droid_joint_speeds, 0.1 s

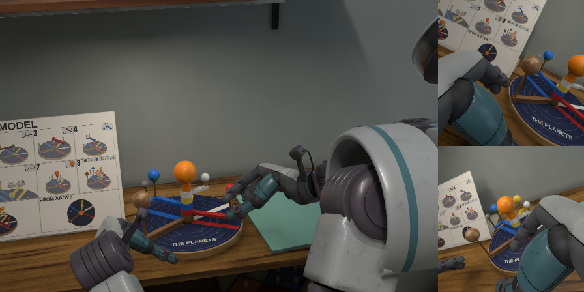R joints 108 -3 -90 134 15 -100 151, 398 355 182, 10 82 -56, 99 -13 -1, 31, tips 22 23 153, 22 94 154, 9 55 93. L joints 5 24 65 132 82 -74 33, 418 533 103, 48 -63 -61, -82 -57 -5, 119, tips 21 14 152, 30 -130 154, 6 -130 155. Torso joints 336. Base. Camera -573 572 757, 90 -18 -40, -20 -98 -2

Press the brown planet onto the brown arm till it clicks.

done
